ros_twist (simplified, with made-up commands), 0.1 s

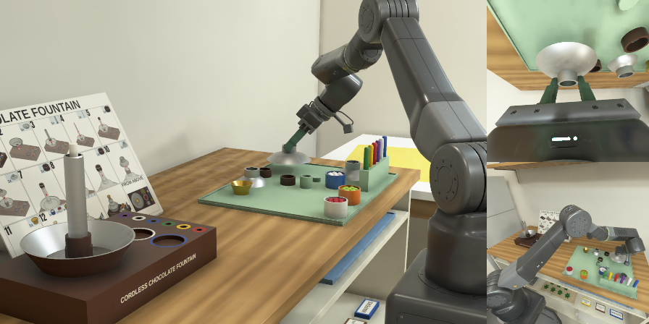R 623 -509 924, 63 13 -77, -20 98 0, 39. Base. Camera -85 1093 1296, 46 -86 -23, -88 -47 0

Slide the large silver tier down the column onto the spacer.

twist: {linear: {x: -0.009, y: 0.249, z: 0.122}, angular: {x: -0.01, y: -0.01, z: 0.22}}
gripper: {position: 0.031}
cmd_vel: {linear: {x: 0.000, y: 0.000}, angular: {z: 0.00}}
